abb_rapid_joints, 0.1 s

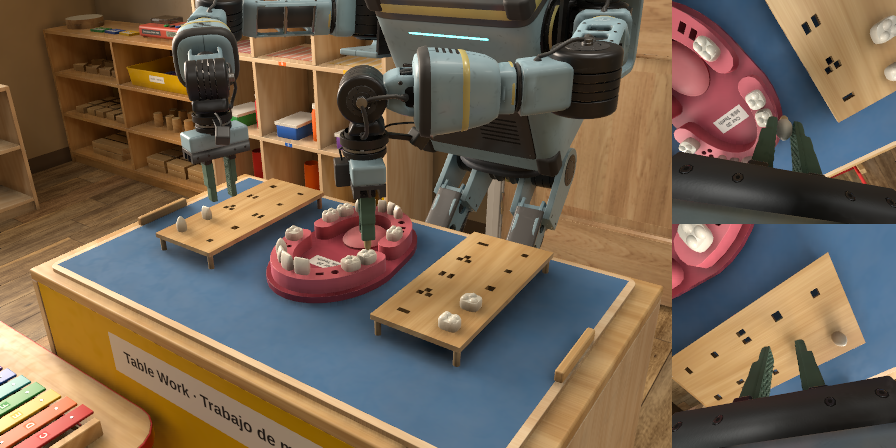R joints 127 39 -106 88 -84 78 -24, 574 -236 108, 0 1 -100, 95 -32 0, 28. L joints 119 21 -90 76 89 -89 8, 592 106 131, 0 0 -100, 74 67 0, 18. Torso joints 360. Base. Camera 1343 658 586, -70 -57 -43, -62 79 -5
T_ROB_R: MoveAbsJ [127.4,39.0,-106.4,87.7,-83.7,78.1,-24.2], vmax, fine, tool0;
T_ROB_R: g_MoveTo 27.7;
T_ROB_L: MoveAbsJ [119.2,20.6,-90.1,76.2,89.1,-89.4,7.8], vmax, fine, tool0;
T_ROB_L: g_MoveTo 17.6;
Set_torso [360.1];
Set_base [0.0,0.0,0.0];

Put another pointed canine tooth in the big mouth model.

T_ROB_R: MoveAbsJ [126.4,42.1,-106.3,86.6,-84.9,78.1,-41.1], vmax, fine, tool0;
T_ROB_L: MoveAbsJ [118.3,13.4,-89.7,67.3,88.3,-89.3,15.1], vmax, fine, tool0;
T_ROB_L: g_MoveTo 10.0;
Set_torso [360.9];
Set_base [-0.1,-0.1,0.0];
